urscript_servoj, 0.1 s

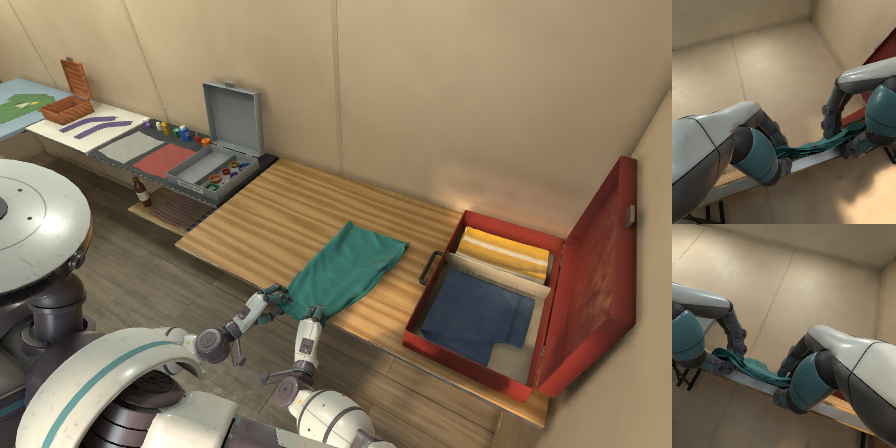R joints 66 63 -98 124 -74 -67 133, 570 -161 8, 79 34 -51, 54 0 84, 21, tips 22 36 154, 29 77 155, 6 78 155. L joints 27 28 -52 119 -77 -41 100, 571 -51 7, 80 -35 -49, -53 -1 -85, 6, tips 23 -49 150, 30 -73 153, 6 -78 153. Torso joints 437. Base. Camera 59 -595 1006, 62 40 -67, 51 -86 -4
servoj([1.1526, 1.0995, -1.7021, 2.1588, -1.2860, -1.1645, 2.3134]) # right
rq_move(209) # right
set_thumb([0.022, 0.036, 0.154]) # right
set_index([0.029, 0.077, 0.155]) # right
set_middle([0.006, 0.078, 0.155]) # right
servoj([0.4689, 0.4879, -0.9068, 2.0810, -1.3429, -0.7178, 1.7390]) # left
rq_move(243) # left
set_thumb([0.023, -0.049, 0.150]) # left
set_index([0.030, -0.073, 0.153]) # left
set_middle([0.006, -0.078, 0.153]) # left
set_torso([0.437])
set_base([0.000, 0.000, 0.0000])

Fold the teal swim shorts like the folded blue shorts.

servoj([1.1513, 1.1011, -1.7016, 2.1622, -1.2857, -1.1642, 2.3111]) # right
rq_move(230) # right
set_thumb([0.022, 0.042, 0.154]) # right
set_index([0.029, 0.073, 0.155]) # right
set_middle([0.006, 0.073, 0.155]) # right
servoj([0.4676, 0.4891, -0.9066, 2.0852, -1.3396, -0.7184, 1.7344]) # left
rq_move(255) # left
set_thumb([0.026, -0.074, 0.139]) # left
set_index([0.029, -0.056, 0.146]) # left
set_middle([0.007, -0.069, 0.149]) # left
set_base([0.000, 0.000, 0.0003])
